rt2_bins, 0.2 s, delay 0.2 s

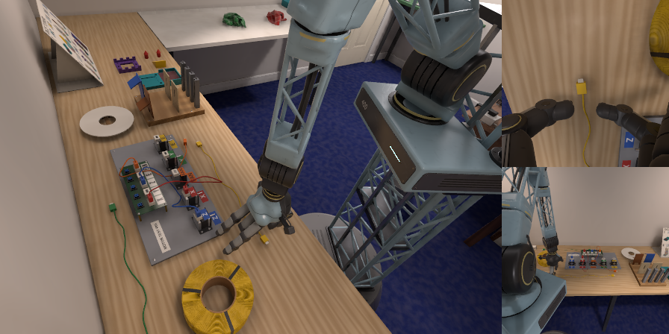R 447 170 53, 0 -1 -100, 93 36 0, 30, tips 0 -28 158, 30 125 157, 0 26 160, -30 124 157. Base. Camera 601 589 762, -14 -68 -72, -99 7 12

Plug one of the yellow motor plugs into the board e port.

0 126 128 114 128 128 131 205 128 128 128 128 128 128 128 128 128 128 128 128 128 128 128
